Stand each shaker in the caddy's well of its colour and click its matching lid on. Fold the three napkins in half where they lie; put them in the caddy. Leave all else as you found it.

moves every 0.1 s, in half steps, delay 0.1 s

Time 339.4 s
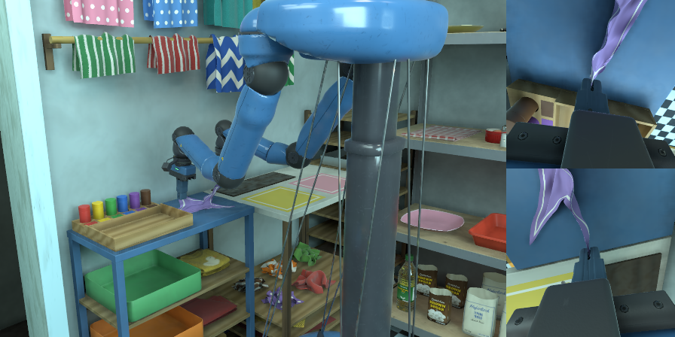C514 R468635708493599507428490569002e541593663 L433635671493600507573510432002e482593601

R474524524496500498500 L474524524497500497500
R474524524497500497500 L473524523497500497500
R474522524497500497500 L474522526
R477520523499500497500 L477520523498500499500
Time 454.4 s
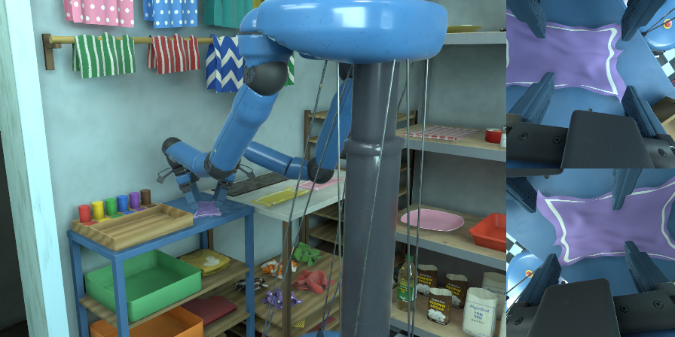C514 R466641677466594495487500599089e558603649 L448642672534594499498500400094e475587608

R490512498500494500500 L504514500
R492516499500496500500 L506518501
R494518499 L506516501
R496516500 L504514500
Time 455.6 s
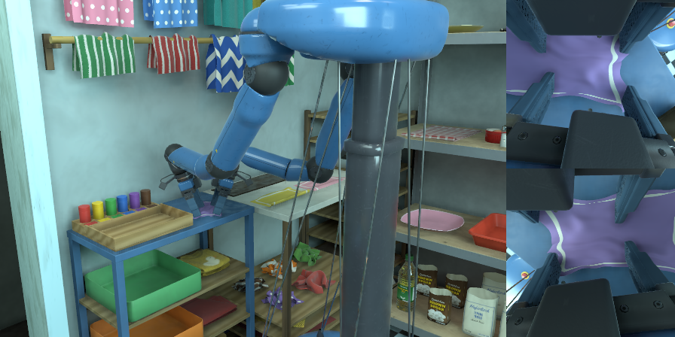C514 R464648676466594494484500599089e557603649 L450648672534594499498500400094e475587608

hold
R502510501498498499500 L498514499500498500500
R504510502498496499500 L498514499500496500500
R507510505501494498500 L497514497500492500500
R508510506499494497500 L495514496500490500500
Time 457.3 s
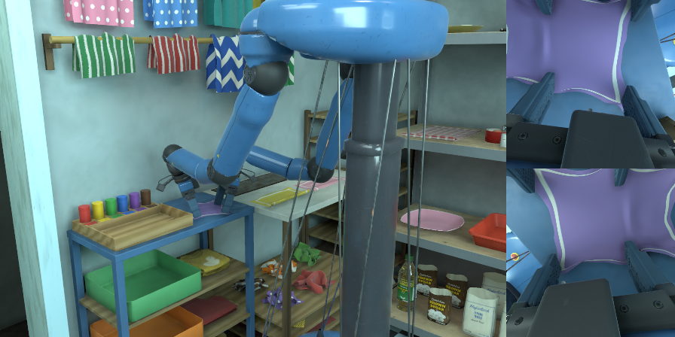C514 R469648680470595489466500594089e558603651 L447648671530595507523500403093e477590603

R512510507500492496500 L495514491499488502500
R514510508502494496500 L495514491499488502500
R514512508502494496500 L495514491499490502500
R514512508500492496500 L495514491499490502500
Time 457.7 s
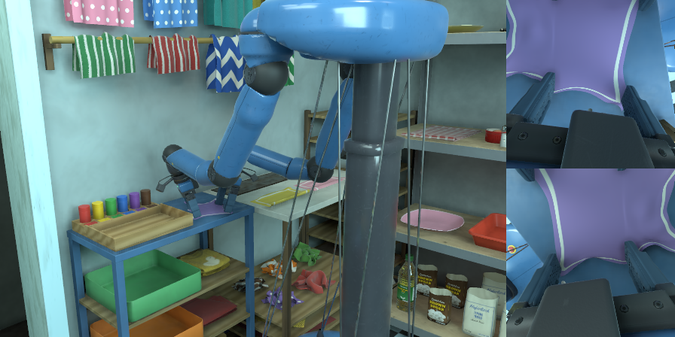C514 R471648681472595488460500592089e558603652 L446648670528596509532500405093e478592601

R514512508502492494500 L495514491499488502500
R512512507502494494500 L495514491499490502500
L497514492499494502500
hold
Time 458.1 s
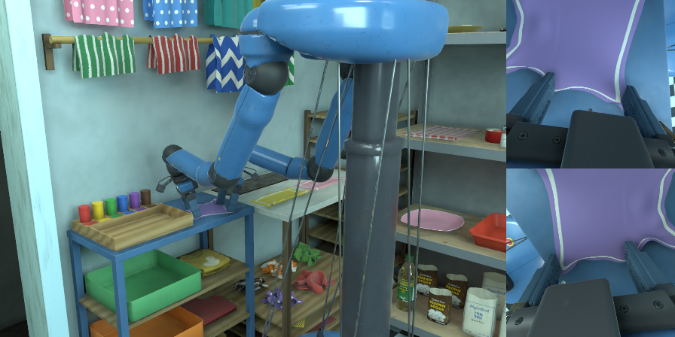C514 R473648682474596487456500590088e558603652 L445648669526596511538500408093e478593600

hold
hold
R507512505501498498500 L501514494500498500500
R508512508501496498500 L502516490500494500500
R509512508502494496500 L503516488500492500500
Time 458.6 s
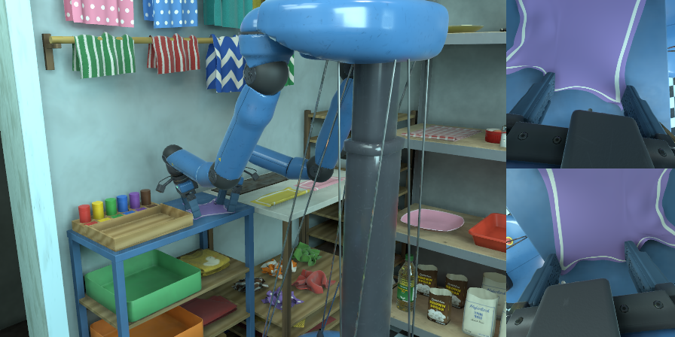C514 R473648682474596487455500589089e558603652 L445648669525596511540500408092e478593600

R510512511502490496500 L504516486500490500500
R510512513502490496500 L506516485500490500500
R508512512502492496500 L506516485500490500500
R508512512501492498500 L506516485500488500500
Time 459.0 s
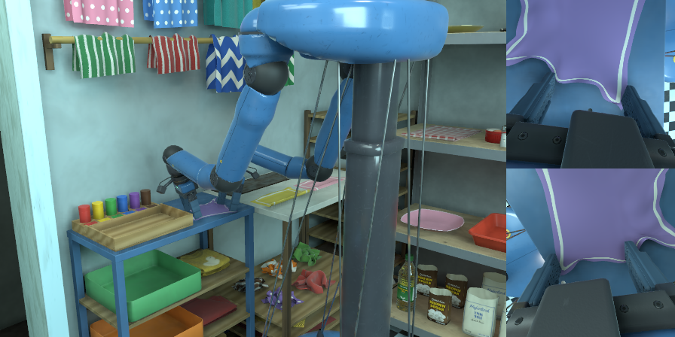C514 R474648684476596486449500586089e557602653 L445648667524596513546500411092e480594597

R508512512501490498500 L507516488499488502500
R508512512502490496500 L507516488499490502500
R509512515502492496500 L507516488500490500500
R509512515502492496500 L506516487500488500500
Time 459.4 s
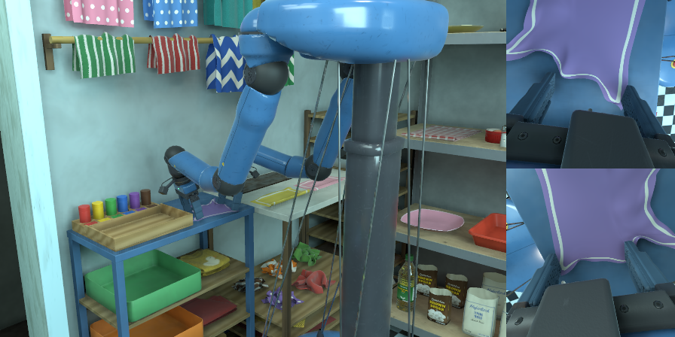C514 R475648685478596484443500582088e556602654 L445648665522597514553500416092e481596595

R507512514501490498500 L506516485500488500500
R508512512501490498500 L506516485500488500500
R510512513502492496500 L506516485500488500500
R509512515502492496500 L506516487499488502500
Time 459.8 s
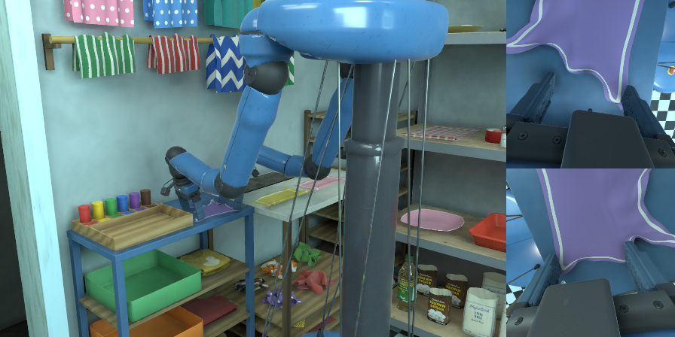C514 R476648687479596483437500578088e556602655 L446648663521597516561500421092e483598592

R509512515502492496500 L506516487499490502500
R509512515502492496500 L506516485500490500500
R509512515502492496500 L506516485500488500500
R509512515502492496500 L506516485499490502500
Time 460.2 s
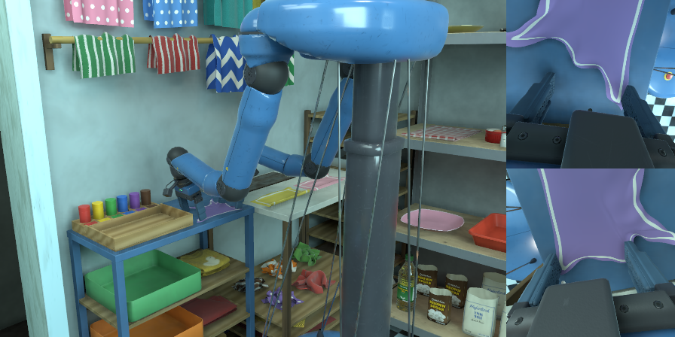C514 R477648689481597482432500573088e555601657 L447648661519597517567500426092e485599590

R509512515502492496500 L506516485499490502500
R509512515501494498500 L505516489500492500500
R508512512501496498500 L504516491500494500500
hold
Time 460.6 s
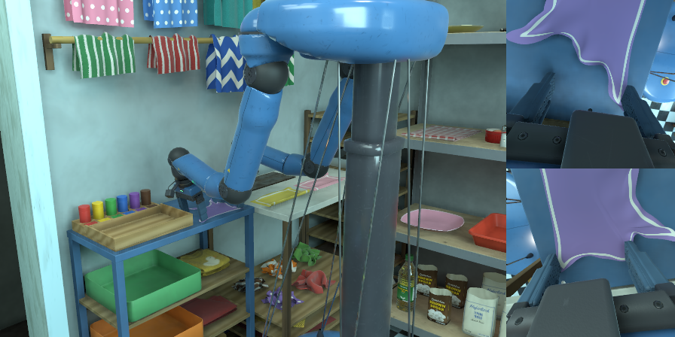C514 R478648691482597481428500569088e554601658 L447648660517597518572500431092e487600588

hold
hold
L502510494
L502504496
L500498500499500502500
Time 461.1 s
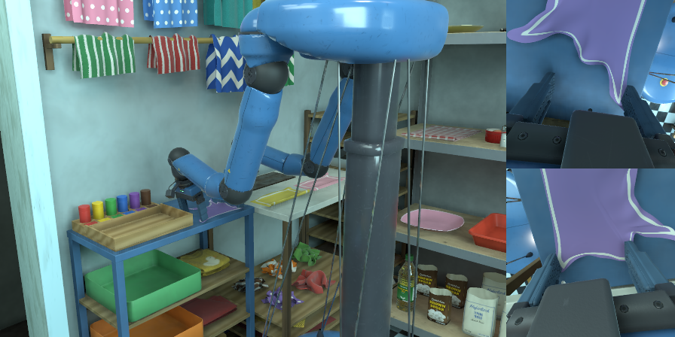C514 R478648691482597481427500569088e554601658 L447648659517597518573500432093e487601587

L499494502
L499490502
L501488503500502500497
L507490503500514500500
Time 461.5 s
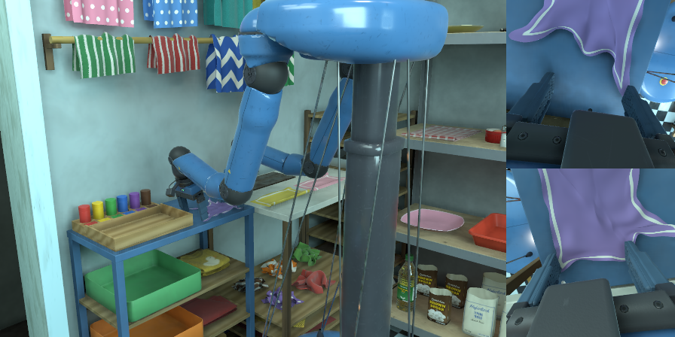C514 R478648691482597482428500569089e554601658 L447647659517597518573500432094e487601587

L513494506501528498493
L515496505501532498500
L515496505501532498497
L514496504501532498500
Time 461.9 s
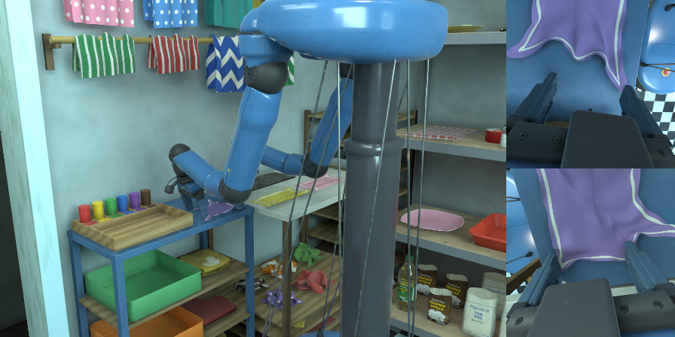C514 R478648691483597482428500569089e554601658 L450645659520597515560500420087e487600588

R503512503501500498500 L514496504498532499497
L514498504498532499500
L514500504501532498496
L513502506501532498500
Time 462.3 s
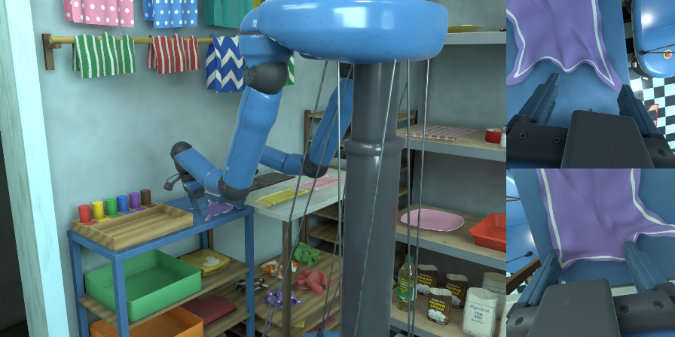C514 R478648691483597482427500569089e554601658 L453644660524597510539499408081e486599591

L513504506499532497497
L514502504499532497500
L512502503500530500500
L507506503500518500500
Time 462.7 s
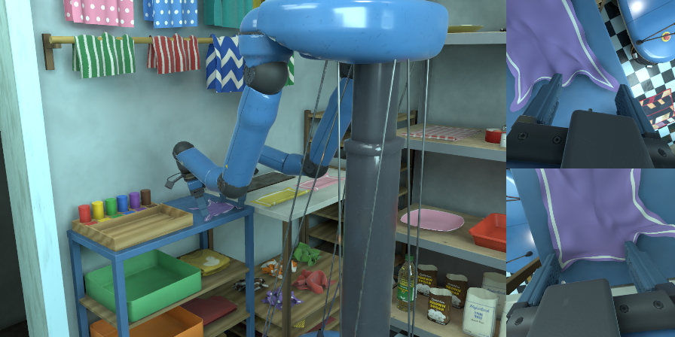C514 R478648691483597482427500569089e554601658 L456644660528596503514499401074e485598594

L503508503
L499510502
L499510502
hold
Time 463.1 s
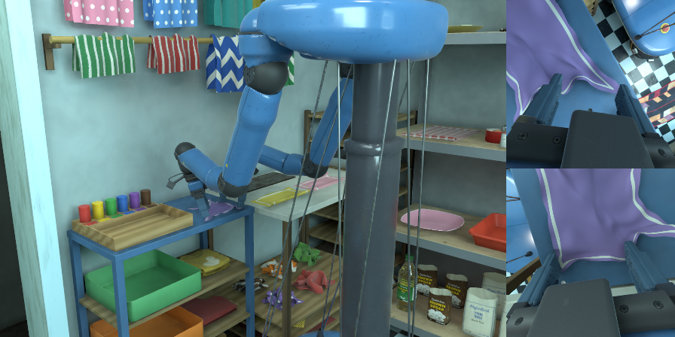C514 R478648691483597482427500569089e554601658 L457646661528596501506499400074e485598594

L499502502
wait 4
L498502504
hold
hold
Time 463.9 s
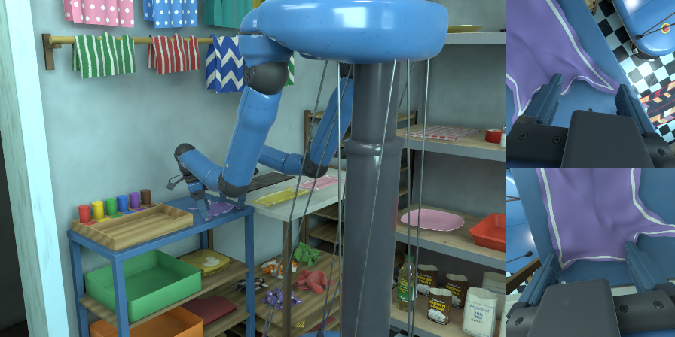C514 R478648691483597482427500569089e554601658 L457646661528596501507499400074e485598594

hold
L505500504500496500496
L510500507500492500500
L512500507500490500500
L512500507500490500506
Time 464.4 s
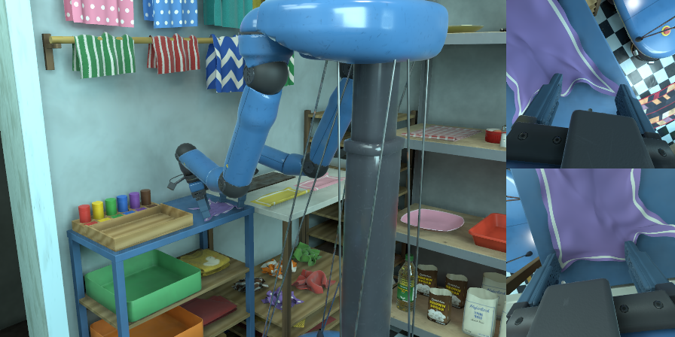C514 R478648691483597482427500569089e554601658 L458646661528596502510500400074e486598594

L507504505
L501510503
L499510502
L499510502
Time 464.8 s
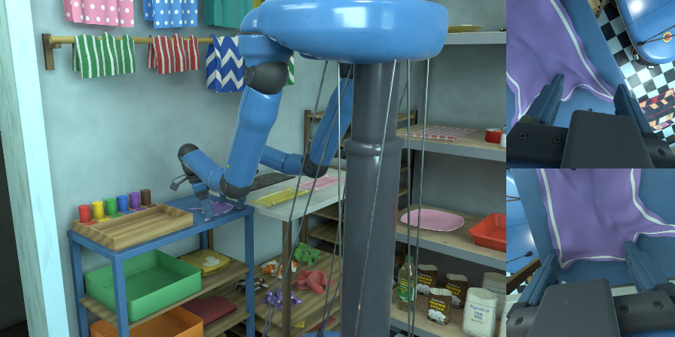C514 R478648691483597482427500569089e554601658 L460647662527596504514500401070e487598594

L499510502
L499510502
L500514500
L500516500
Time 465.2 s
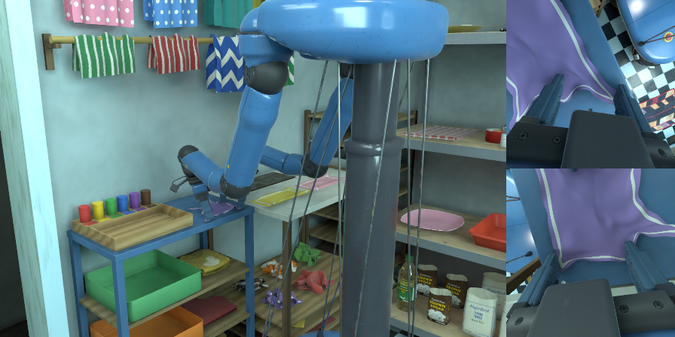C514 R478648691483597482427500569089e554601658 L460648662527596504514500401070e487598594

hold
hold
L497518501498496499500
L496518500498494499500
L492518499498490499500
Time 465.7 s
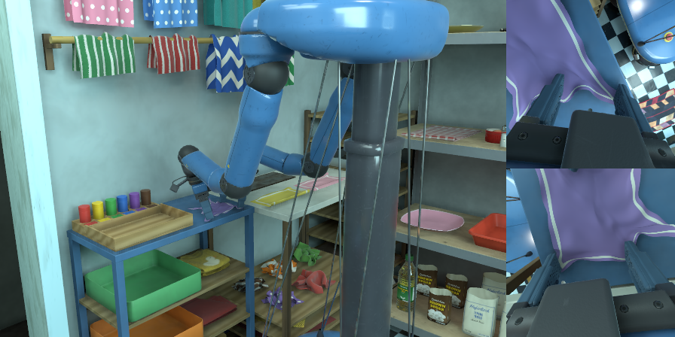C514 R478648691483597482428500569089e554600658 L460648662527596504515500401070e487598594

R503512503 L490518498498488499505
L488518497498488499500
L486518496498486499500
L486518496497486501500
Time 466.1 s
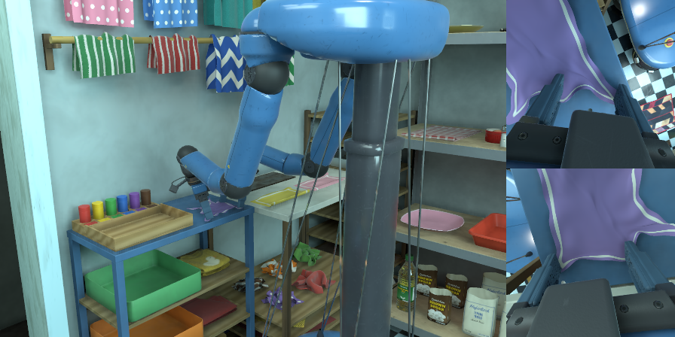C514 R479648691483597482428500569089e554600658 L459648662528596506521500402070e487598593

L489518495497488501504
L487518494497488501500
L487518494498488499500
L485518494498488499500
